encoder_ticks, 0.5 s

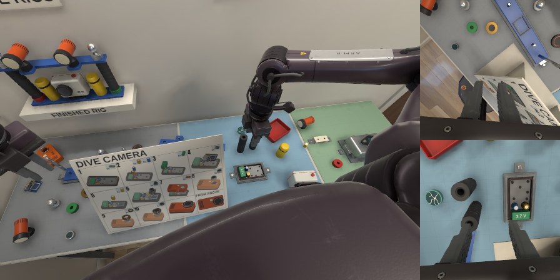R joints 96 72 -112 115 -74 -6 58, 388 -327 157, -1 0 -100, -97 26 0, 50. L joints 130 50 -127 112 -76 20 -2, 449 249 305, 0 1 -100, 52 -86 0, 19. Torso joints 871. Base. Camera 117 -33 716, 49 -23 -84, -43 -90 0
3138,2866,769,3361,1203,1984,2703,50,3526,2614,600,3327,1183,2280,2027,19,871,0,0,2048

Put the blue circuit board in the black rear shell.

3138,2866,769,3362,1202,1984,2704,50,3383,2651,565,3155,1260,2141,1938,36,871,0,0,2048
